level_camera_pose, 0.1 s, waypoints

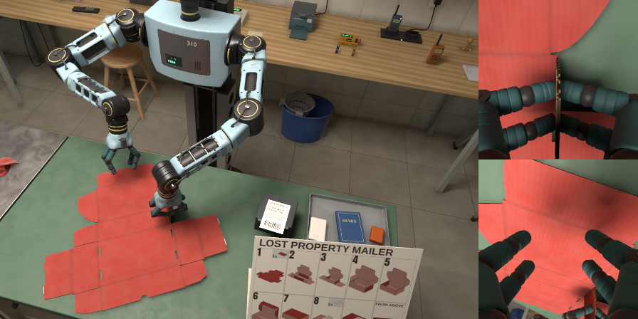R -366 979 846, -2 94 -33, 83 20 53, 53, tips 18 -35 131, 19 35 131, -19 35 131, -19 -35 131. L -187 1029 695, -8 99 12, 95 4 31, 0, tips 19 6 108, 19 -7 108, -19 -8 108, -19 5 108. Base. Camera 1882, 3 74 67, 100 -5 0
R408745461498594467583520553053t500500500i500500500m500500500r500500500 L453757424492599512595504531000t500500500i500500500m500500500r500500500 B500500500

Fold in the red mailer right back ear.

R408744485489595473564528572057t500498500i500502500m500502500r500498500 L444757434492599511573498568000t500489491i500515486m500516485r500486486
